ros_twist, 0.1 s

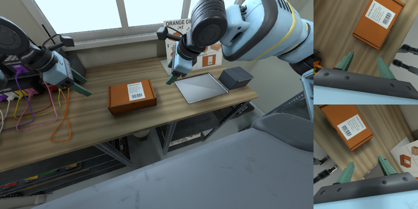R 505 -185 189, 42 16 -90, 85 -41 32, 70. L 560 150 168, 15 -30 -94, -97 -23 -8, 69. Base. Head -18 53. Camera 184 -24 451, 57 -19 -80, -31 -95 0

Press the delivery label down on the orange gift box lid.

right_twist: {linear: {x: 0.000, y: 0.000, z: 0.000}, angular: {x: 0.00, y: 0.00, z: 0.00}}
right_gripper: {position: 0.070}
left_twist: {linear: {x: -0.004, y: 0.042, z: 0.025}, angular: {x: -0.05, y: -0.02, z: 0.13}}
left_gripper: {position: 0.069}
cmd_vel: {linear: {x: 0.000, y: 0.000}, angular: {z: 0.00}}
head: {pan: 0.00, tilt: 0.00}
